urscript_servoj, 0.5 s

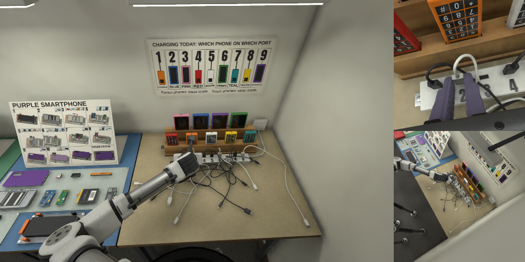R joints -69 62 106 117 -19 -64 -63, 784 9 53, 71 0 -71, 0 -100 0, 15. Torso joints 688. Base. Head -3 44. Camera 251 -4 723, 72 -3 -69, -5 -100 0
servoj([-1.1962, 1.0891, 1.8584, 2.0500, -0.3387, -1.1204, -1.0914])
rq_move(221)
set_torso([0.688])
set_base([0.000, 0.000, 0.0000])
set_head([-0.0466, 0.7669])

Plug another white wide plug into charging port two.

servoj([-1.1889, 1.0851, 1.8762, 2.0252, -0.3283, -1.1021, -1.1010])
rq_move(255)
set_base([0.000, 0.000, -0.0002])
